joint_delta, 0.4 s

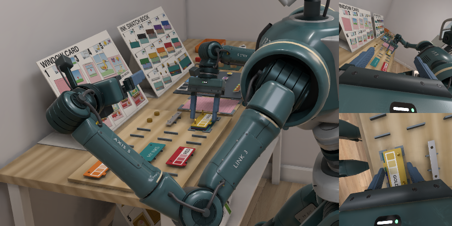R joints 32 54 -35 122 -99 89 -40, 368 -184 39, -1 41 -91, 100 1 0, 61. L joints 27 45 21 96 -48 100 -25, 390 317 311, 8 -99 -7, -94 -10 33, 110. Torso joints 330. Base. Camera -123 1216 652, 37 -85 -37, -92 -38 -5

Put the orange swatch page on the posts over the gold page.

R557484509510536548541504 L500500500499500500500500 B500500500
